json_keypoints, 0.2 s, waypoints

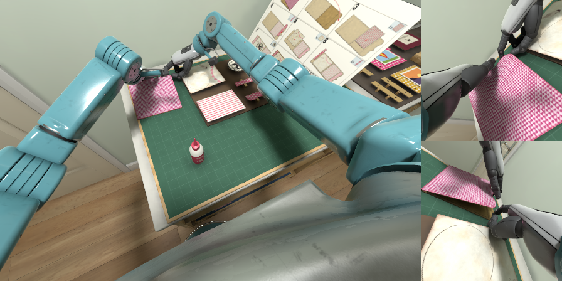R 704 -143 5, 7 13 -99, 49 86 15, 0, tips 33 79 94, 29 111 117, 5 41 64. L 657 -4 23, 0 0 -100, -100 7 0, 0, tips 64 -96 80, 23 -81 105, 5 -84 111. Base. Camera 180 -28 428, 46 -21 -86, -41 -91 0
{"right": {"points": [696.0, -158.8, 123.8, 699.1, -151.8, 3.7, 708.9, -134.6, 6.6], "thumb": [32.7, 78.6, 94.4], "index": [29.1, 111.3, 117.1], "middle": [5.4, 40.6, 63.7]}, "left": {"points": [656.7, -4.4, 143.2, 647.0, -3.4, 23.1, 667.0, -4.8, 23.2], "thumb": [64.3, -95.7, 79.7], "index": [23.1, -80.5, 105.1], "middle": [4.8, -84.2, 111.3]}, "base": [0.0, 0.0, 0.000]}

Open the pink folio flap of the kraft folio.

{"right": {"points": [695.2, -157.9, 122.7, 698.8, -152.3, 2.5, 708.5, -135.0, 5.3], "thumb": [32.9, 79.1, 93.7], "index": [28.6, 109.3, 119.6], "middle": [5.4, 40.6, 63.6]}, "left": {"points": [648.1, -2.9, 169.7, 637.7, -1.8, 49.7, 657.6, -3.1, 49.6], "thumb": [65.1, -96.3, 79.5], "index": [23.1, -81.2, 105.9], "middle": [4.6, -84.8, 112.1]}, "base": [-0.1, -0.4, 0.000]}
